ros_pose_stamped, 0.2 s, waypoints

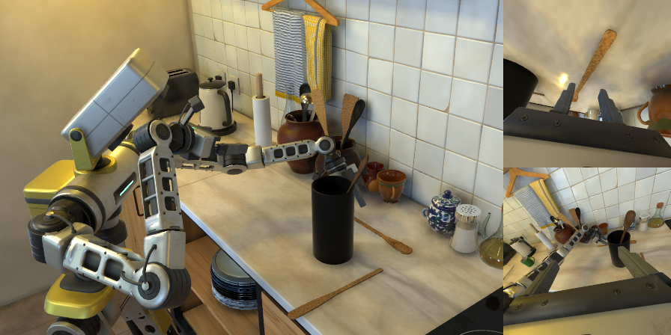R 367 35 406, 44 82 -37, 85 -51 -12, 110. L 655 369 46, 48 -37 -79, 61 79 0, 44. Camera 706 -995 863, -24 87 -44, 97 23 -7
right_pose: {position: {x: 0.3665, y: 0.0345, z: 0.4062}, orientation: {x: -0.735, y: -0.378, z: -0.464, w: 0.319}}
right_gripper: {position: 0.1100}
left_pose: {position: {x: 0.6547, y: 0.3692, z: 0.0461}, orientation: {x: 0.308, y: 0.896, z: -0.104, w: 0.303}}
left_gripper: {position: 0.0437}

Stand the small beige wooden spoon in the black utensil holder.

right_pose: {position: {x: 0.3665, y: 0.0347, z: 0.4063}, orientation: {x: -0.735, y: -0.378, z: -0.464, w: 0.319}}
left_pose: {position: {x: 0.6528, y: 0.3686, z: 0.0251}, orientation: {x: 0.307, y: 0.896, z: -0.103, w: 0.304}}
